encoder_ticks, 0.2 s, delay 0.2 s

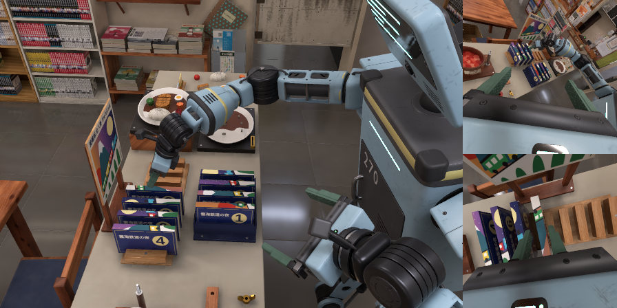R joints 90 31 -89 67 -115 66 48, 659 -249 154, 41 -5 -91, -12 -99 0, 33. L joints 57 78 -14 133 -65 55 20, 360 215 478, 45 -79 -42, -68 -60 41, 110. Torso joints 505. Base. Camera 506 628 977, -7 -76 -64, -100 8 2
3075,2398,1038,2812,742,2796,2599,33,2699,2933,1888,3564,1303,2672,2278,110,505,0,0,2048

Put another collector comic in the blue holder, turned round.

3057,2392,1034,2797,733,2775,2598,33,2700,2933,1887,3564,1303,2673,2278,110,505,0,0,2048
